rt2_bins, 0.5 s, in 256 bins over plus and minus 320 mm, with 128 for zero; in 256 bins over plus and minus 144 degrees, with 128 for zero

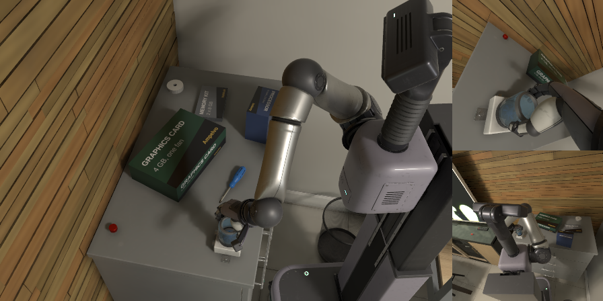R 418 63 83, 1 1 -100, 62 -78 0, 51, tips 13 8 104, 19 72 105, 5 70 105, -8 37 47. Base. Camera 464 620 1048, -4 -64 -76, -100 5 1

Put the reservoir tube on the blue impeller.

0 128 128 128 128 128 73 142 128 127 128 128 128 128 128 128 128 128 128 128 128 128 128
